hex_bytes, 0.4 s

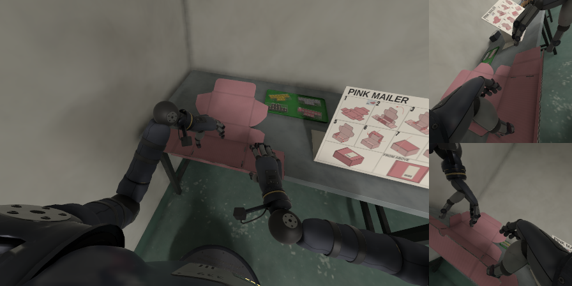R 129 468 301, -11 68 73, 3 -73 68, 80, tips 15 -1 125, 21 95 126, 4 95 125, -12 95 122, -28 96 107. L -15 488 410, 11 99 10, -90 15 -42, 82, tips 15 2 124, 21 -95 126, 4 -95 125, -13 -95 121, -28 -95 107. Base. Head 16 51. Camera 585, 0 78 63, 100 0 0

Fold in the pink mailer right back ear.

54193D9C8AFC8F99CD3A180180E8007FF7EA8008007F38018017E78008017F280690185975887B8034580B77FF8387FF8017CC8007FE7D28017FF7CC8017FB7DA7FA800800800800800
